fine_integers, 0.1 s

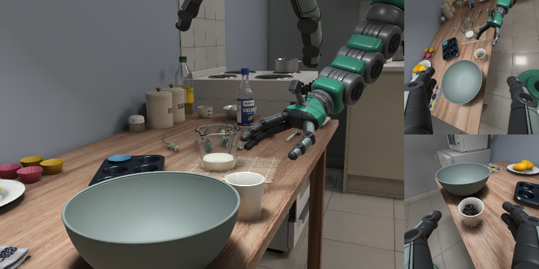R 603 -135 890, 54 72 -43, 80 -60 0, 111, tips 0 -65 146, 12 64 147, -12 63 147. L 584 176 1106, 31 -67 -68, -94 -8 -35, 126, tips 0 75 145, 12 -74 147, -12 -74 147. Camera 495 621 1098, 31 -92 -23, -95 -31 -3
60267,-13519,88985,-20697,-10369,-13123,11132,0,-6492,14559,1152,6354,14710,-1152,6345,14691,58410,17573,110560,18258,-19423,11033,12610,0,7514,14544,1152,-7409,14653,-1151,-7409,14653

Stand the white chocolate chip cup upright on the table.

60020,-13862,90389,-20629,-10371,-13134,12005,0,-6886,14561,1151,6851,14710,-1151,6846,14689,58410,17584,110559,18262,-19424,11038,12610,0,7515,14544,1152,-7409,14653,-1151,-7409,14653
